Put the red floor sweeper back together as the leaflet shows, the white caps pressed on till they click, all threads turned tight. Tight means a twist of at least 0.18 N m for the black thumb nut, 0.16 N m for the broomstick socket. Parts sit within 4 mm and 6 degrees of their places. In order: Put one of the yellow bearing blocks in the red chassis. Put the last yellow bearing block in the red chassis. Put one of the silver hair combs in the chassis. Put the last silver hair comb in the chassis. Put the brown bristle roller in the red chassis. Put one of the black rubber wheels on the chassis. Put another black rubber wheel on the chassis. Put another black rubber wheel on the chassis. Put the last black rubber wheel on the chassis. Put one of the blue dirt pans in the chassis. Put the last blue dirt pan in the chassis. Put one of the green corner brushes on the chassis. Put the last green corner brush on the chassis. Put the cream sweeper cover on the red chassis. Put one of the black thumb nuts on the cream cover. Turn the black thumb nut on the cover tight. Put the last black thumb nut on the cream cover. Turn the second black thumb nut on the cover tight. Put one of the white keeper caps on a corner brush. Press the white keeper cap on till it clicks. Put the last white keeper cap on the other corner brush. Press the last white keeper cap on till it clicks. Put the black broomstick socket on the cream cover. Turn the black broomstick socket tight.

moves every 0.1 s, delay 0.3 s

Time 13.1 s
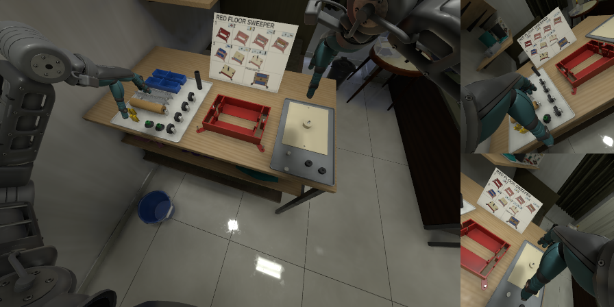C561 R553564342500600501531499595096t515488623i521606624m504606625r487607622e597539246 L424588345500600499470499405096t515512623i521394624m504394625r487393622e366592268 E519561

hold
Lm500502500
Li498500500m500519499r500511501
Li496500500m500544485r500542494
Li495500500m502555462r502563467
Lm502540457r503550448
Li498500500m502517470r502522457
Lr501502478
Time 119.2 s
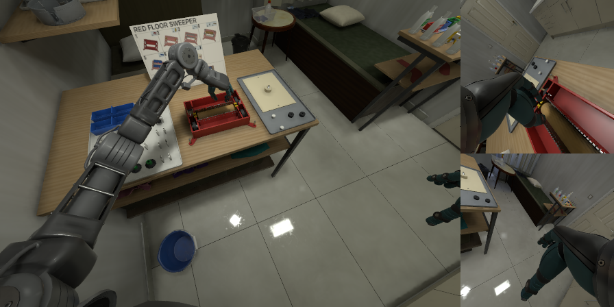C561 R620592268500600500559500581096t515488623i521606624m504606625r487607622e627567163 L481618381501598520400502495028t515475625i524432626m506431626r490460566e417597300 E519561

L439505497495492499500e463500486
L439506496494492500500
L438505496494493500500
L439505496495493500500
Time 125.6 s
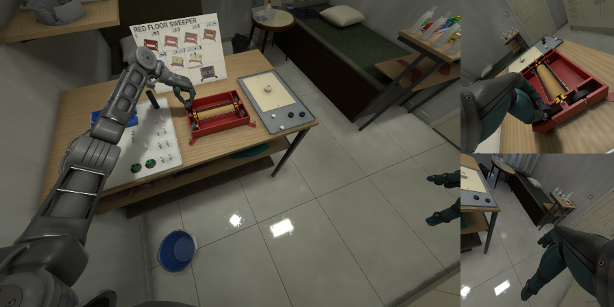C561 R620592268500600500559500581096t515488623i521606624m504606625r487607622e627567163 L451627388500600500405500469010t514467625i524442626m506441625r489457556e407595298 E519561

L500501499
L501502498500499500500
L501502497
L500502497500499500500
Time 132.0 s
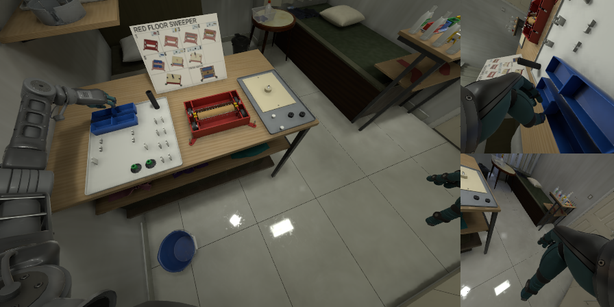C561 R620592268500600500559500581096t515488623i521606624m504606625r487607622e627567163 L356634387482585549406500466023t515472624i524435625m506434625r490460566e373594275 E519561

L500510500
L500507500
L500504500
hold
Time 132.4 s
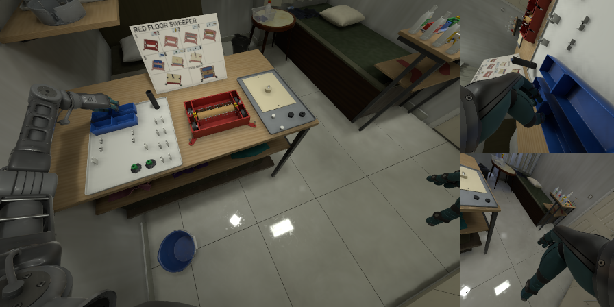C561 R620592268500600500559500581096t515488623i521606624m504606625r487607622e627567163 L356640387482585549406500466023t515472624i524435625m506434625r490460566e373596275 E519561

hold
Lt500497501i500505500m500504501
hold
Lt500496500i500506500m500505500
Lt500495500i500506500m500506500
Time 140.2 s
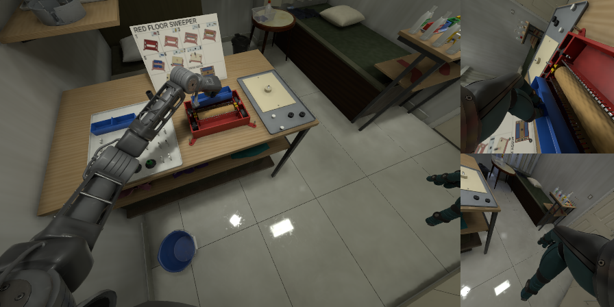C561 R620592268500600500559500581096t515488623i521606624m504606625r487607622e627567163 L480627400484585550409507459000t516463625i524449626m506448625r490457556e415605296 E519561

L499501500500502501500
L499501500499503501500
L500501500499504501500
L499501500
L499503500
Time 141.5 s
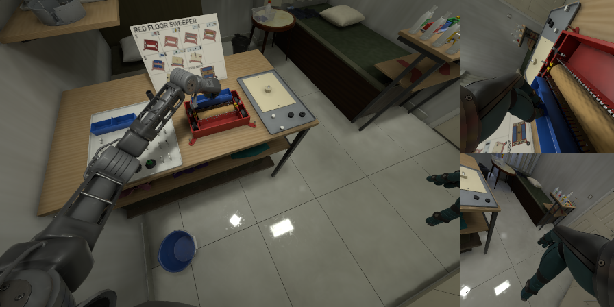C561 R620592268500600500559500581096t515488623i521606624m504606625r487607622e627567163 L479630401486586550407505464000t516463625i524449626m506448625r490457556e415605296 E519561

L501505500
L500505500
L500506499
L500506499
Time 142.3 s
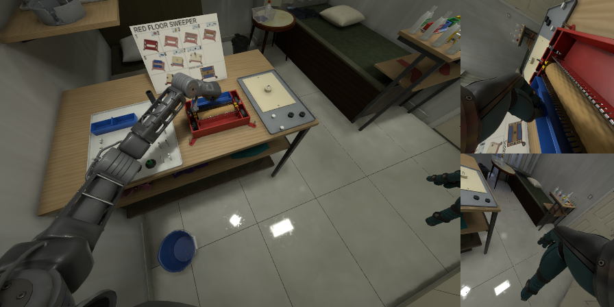C561 R620592268500600500559500581096t515488623i521606624m504606625r487607622e627567163 L479635401486586550407505464000t516463625i524449626m506448625r490457556e415607295 E519561

L500507500
L500506500
L500506500
L500505500
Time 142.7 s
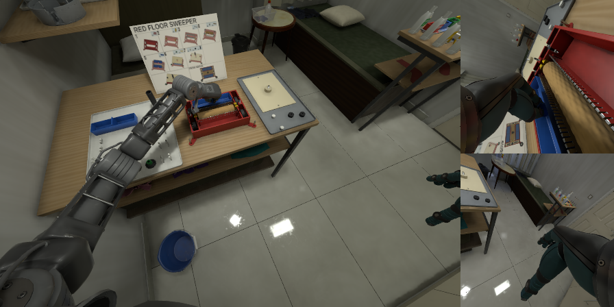C561 R620592268500600500559500581096t515488623i521606624m504606625r487607622e627567163 L479638401486586550407505464000t516463625i524449626m506448625r490457556e416608295 E519561

L500504500
hold
hold
Lt501492497i500499500
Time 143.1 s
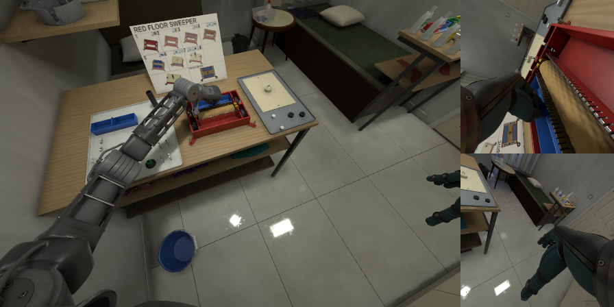C561 R620592268500600500559500581096t515488623i521606624m504606625r487607622e627567163 L479640401486586550407505464000t516463625i524449626m506448625r490457556e416608294 E519561

Lt500497499i500500501m500501499
Lt500501500i500499500m500499500
Lt500503500i500496501m500497500
Lt500505500i500495500m500495500
Lt500508500i500486501m500491500r500502504
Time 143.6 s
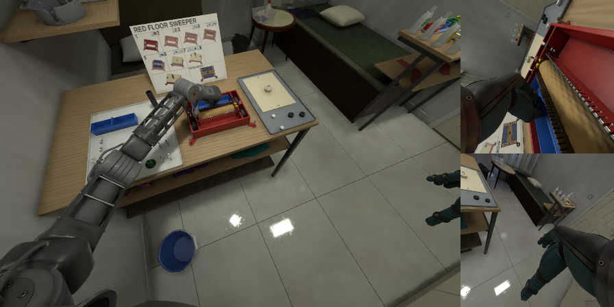C561 R620592268500600500559500581096t515488623i521606624m504606625r487607622e627567163 L479640401486586550407505464002t515464624i524448626m507447625r490457556e416608294 E519561

Lt500503500i500491499r500503506
Li500495499m500496501r500502507
L500498500t500501500i500497499m500496501r500500506
L500487500i500498500
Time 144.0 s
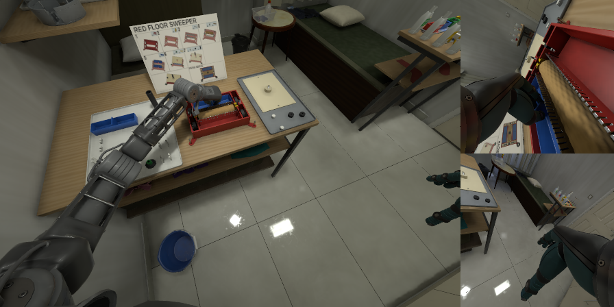C561 R620592268500600500559500581096t515488623i521606624m504606625r487607622e627567163 L479640401486586550407505464018t515471625i524437627m507439625r490459559e416608294 E519561

L496476499
R500500500 L479472495498500500500r500500501
L459477489497501500500
L444485485496501500500
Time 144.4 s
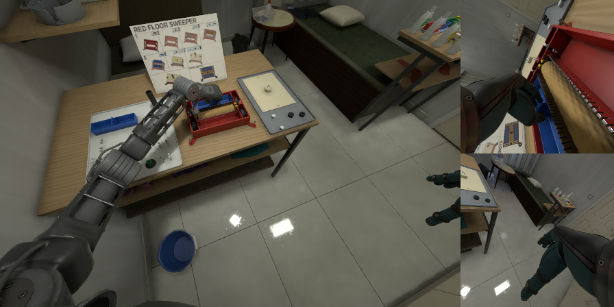C561 R620592268500600500559500581096t515488623i521606624m504606625r487607622e627567163 L479635401486586550407505464021t515471624i524435626m507435626r490460565e415607295 E519561

L438493483496501500500
L436497483496500499500
L435498483496500499500
L435498483496500500500
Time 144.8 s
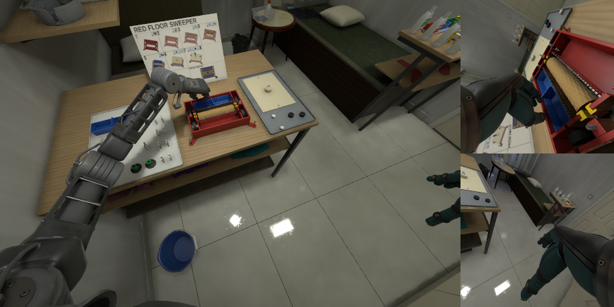C561 R620592268500600500559500581096t515488623i521606624m504606625r487607622e627567162 L458628395486588546407504465022t515472624i524435626m507435626r490460566e399605290 E519561

L435499484496501500500
L436499484496501500500
L436499484495500499500
L436499483495500500500
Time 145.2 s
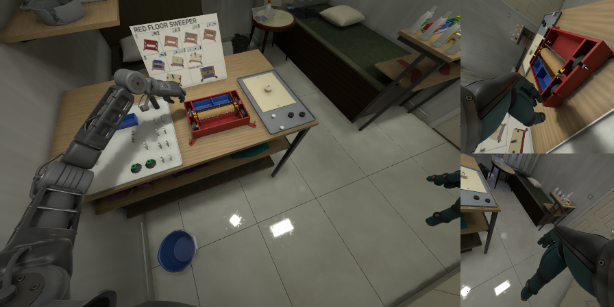C561 R620592268500600500559500581096t515488623i521606624m504606625r487607622e627567163 L431627388487590541406503465022t515472624i524435626m507435626r490460566e382602281 E519561

L435499483496500500500
L435498483496500500500
L435499484496500500500
L436499484496501500500e485482487
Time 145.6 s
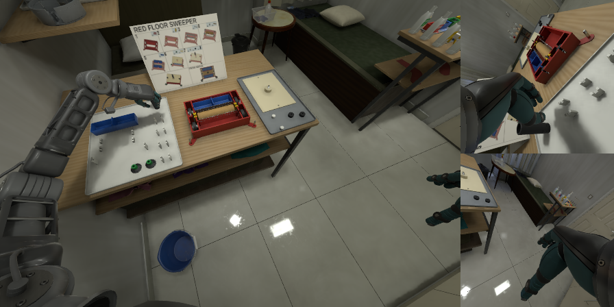C561 R620592268500600500559500581096t515488623i521606624m504606625r487607622e627567163 L405627381488592536406502465022t515472624i524435626m507435626r490460566e371596272 E519561

L437501484496501499500
L441504485496500499500
L449509487496500500500
L465514491
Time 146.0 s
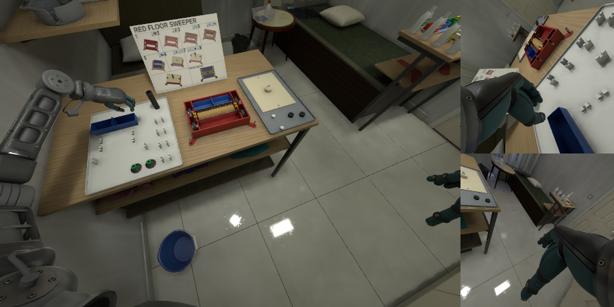C561 R620592268500600500559500581096t515488623i521606624m504606625r487607622e627567163 L375627373490595531406501466022t515472624i524435626m507435626r490460566e364589266 E519561

L481517495
L493513497
hold
hold
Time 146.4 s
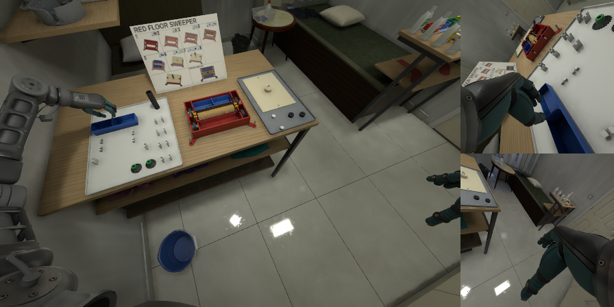C562 R620589267500600500559500581096t515488623i521606624m504606625r487607622e627564161 L362629368490595528406501466022t515472624i524435626m507435626r490460566e363587263 E519561

hold
L500505501
L500510500499500500500
L500515500
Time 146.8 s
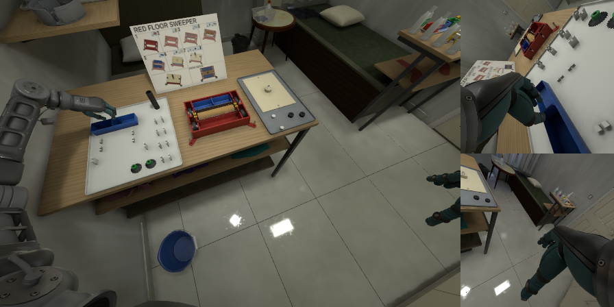C562 R620589267500600500559500581096t515488623i521606624m504606625r487607622e627564161 L361630368490595528406500466022t515472624i524435626m507435626r490460566e363587263 E519561

L499515500
L499514500
L500510500
L501506500
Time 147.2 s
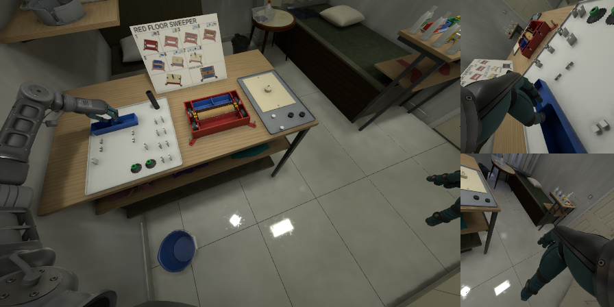C562 R620589267500600500559500581096t515488623i521606624m504606625r487607622e627564161 L361635368490596527406500466022t515472624i524435626m507435626r490460566e364589264 E519561

hold
hold
Lt500494500i500506500m500506500
hold
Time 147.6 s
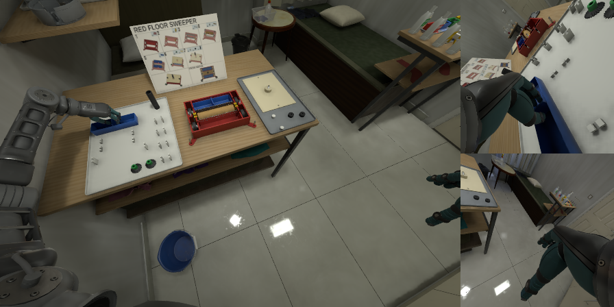C562 R620589267500600500559500581096t515488623i521606624m504606625r487607622e627564161 L361638368490596527406500466022t515472624i524435626m507435626r490460566e365590264 E519561

Li500507500m500506500
Lt500495500i500507500m500506500
Lt500495500i500507500m500506500
Lt500495500i500507499m500506499
Lt500495500m500505499
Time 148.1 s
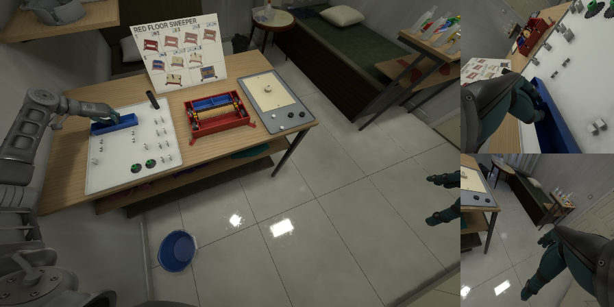C562 R620589267500600500559500581096t515488623i521606624m504606625r487607622e627564161 L361638368490596527406500466009t515466625i524442626m507441626r490460566e365590264 E519561

Lt500496499i499503499m500502499
Lt501492496i498505498m499503498r500500498
Lt501490496m499504498r500500497
Lt501490497i499506498m499505498
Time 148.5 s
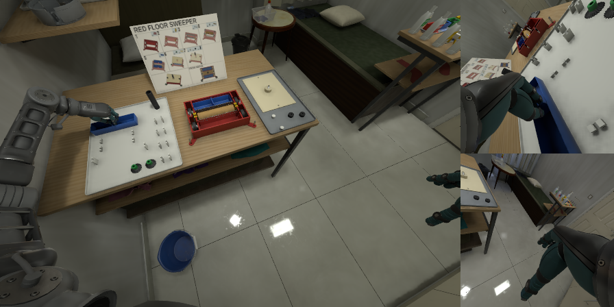C562 R620589267500600500559500581096t515488623i521606624m504606625r487607622e627564161 L361638368490596527406500466001t515463625i525447626m507447626r490460566e365590264 E519561

L500498500t501490497r500500497
L500489500r500500497
L502479500
L513470500r500499497
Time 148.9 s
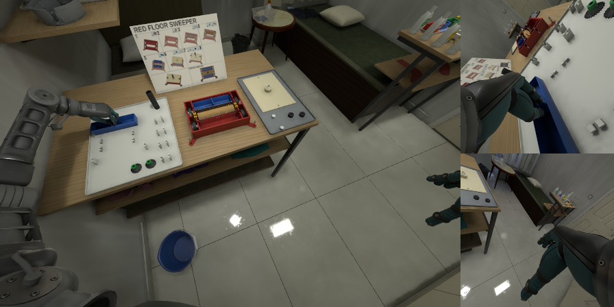C562 R620589267500600500559500581096t515488623i521606624m504606625r487607622e627564161 L361638368490596527406500466000t515462624i524448626m506447625r490460563e365590264 E519561

L526467500
L541471500e492487493
L553479500r500499498e494489495
L560487500
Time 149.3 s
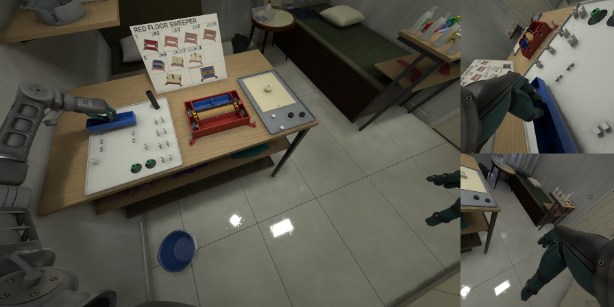C562 R620589267500600500559500581096t515488623i521606624m504606625r487607622e627564161 L364629368490596527406500466000t515462624i525448626m506447626r490459559e362586262 E519561

L561491500500501499500
L561493500r500499499
L561493500
L561493500
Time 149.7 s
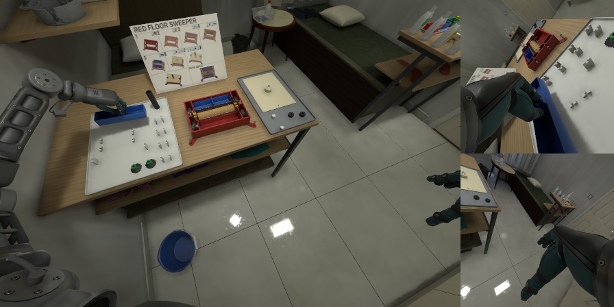C561 R620592268500600500559500581096t515488623i521606624m504606625r487607622e627567163 L387623370489596527406499466000t515462624i525448626m506447626r490458557e362587264 E519561

L561494500
L561494501500501499500
L561493501
L561493500
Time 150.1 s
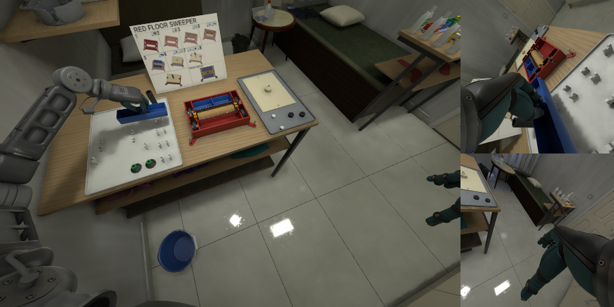C561 R620592268500600500559500581096t515488623i521606624m504606625r487607622e627567163 L412621370490596527406499467000t515462624i525448626m506447626r490457556e367592269 E519561

L561493500
L560493500501501499500
L561493501
L560494501
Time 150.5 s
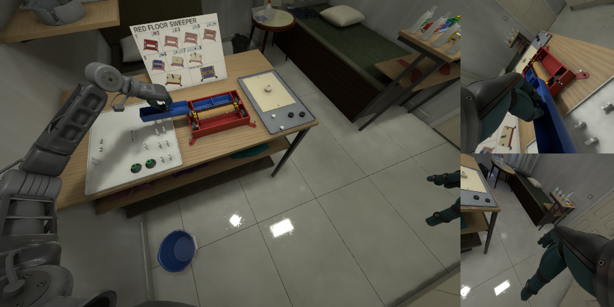C561 R620592268500600500559500581096t515488623i521606624m504606625r487607622e627567163 L440618370490596527405500467000t515462624i525448626m506447626r490457556e378598279 E519561

L561494500
L560497500
L559502500
L549511500
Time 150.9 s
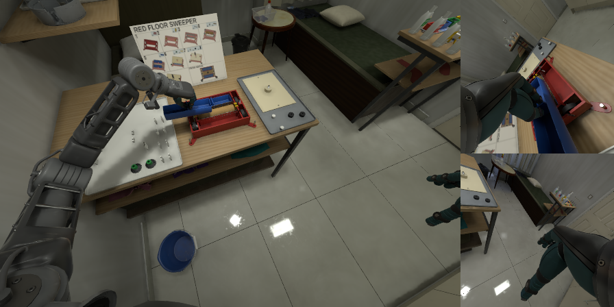C561 R620592268500600500559500581096t515488623i521606624m504606625r487607622e627567163 L462615370491596528405500468000t515462624i525448626m506447626r490457556e392602288 E519561

L538519500500501500500
L521523500
L509521500
L501513500
